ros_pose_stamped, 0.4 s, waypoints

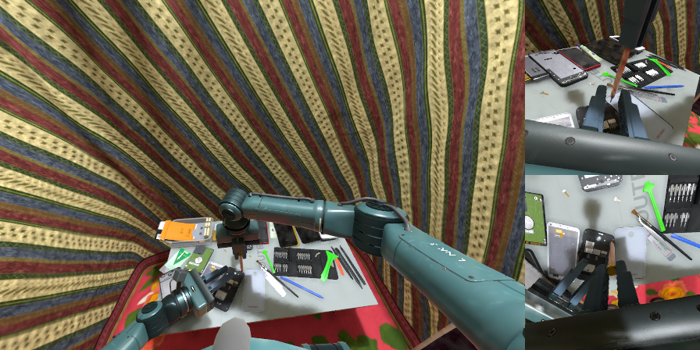R 461 16 395, -1 0 -100, 0 -100 0, 12. L 440 63 333, 55 -81 -21, -82 -57 1, 17. Base. Camera 115 -10 954, 79 -9 -61, -12 -99 0
right_pose: {position: {x: 0.4611, y: 0.0155, z: 0.3949}, orientation: {x: 1.000, y: 0.001, z: -0.007, w: 0.001}}
right_gripper: {position: 0.0117}
left_pose: {position: {x: 0.4400, y: 0.0635, z: 0.3333}, orientation: {x: 0.689, y: -0.360, z: 0.556, w: 0.295}}
left_gripper: {position: 0.0171}
base: {forward: 0.0000, left: 0.0000, turn_left: 0.000}

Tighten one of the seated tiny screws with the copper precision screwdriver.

right_pose: {position: {x: 0.4633, y: 0.0123, z: 0.3902}, orientation: {x: 1.000, y: 0.001, z: -0.007, w: 0.001}}
right_gripper: {position: 0.0000}
left_pose: {position: {x: 0.4425, y: 0.0588, z: 0.3334}, orientation: {x: 0.690, y: -0.358, z: 0.556, w: 0.293}}
base: {forward: -0.0001, left: 0.0000, turn_left: 0.000}
